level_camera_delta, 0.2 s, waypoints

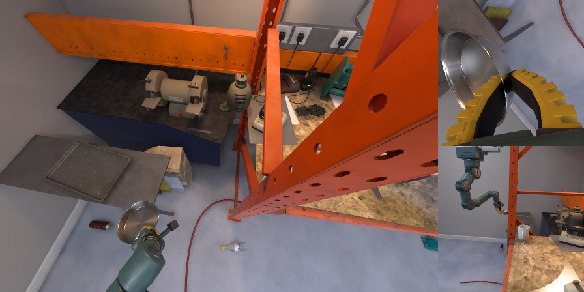R -248 626 -28, -35 91 23, 75 42 -51, 1. Base. Head 10 62. Camera 892, 0 88 47, 100 0 0

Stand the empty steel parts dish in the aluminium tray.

R500499500500500500499 B499564500
